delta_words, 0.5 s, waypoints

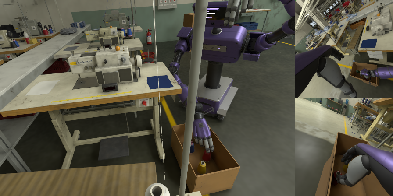R 452 1080 924, 25 96 -12, -13 -9 -99, 73, tips 26 32 217, 41 132 220, 11 132 219, -17 70 115, -37 68 104. L 533 141 1109, 0 100 0, 59 0 81, 168, tips 26 19 216, 41 -182 218, 11 -183 219, -17 -70 115, -37 -68 105. Camera 1270, -3 53 85, 100 6 0

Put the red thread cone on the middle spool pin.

R right 2 down 97 away 1 ccw 1 open 1t500500500i500500499m500500500r500500500l500500500 L right 0t500500500i500500500m499500500r500500500l500500500
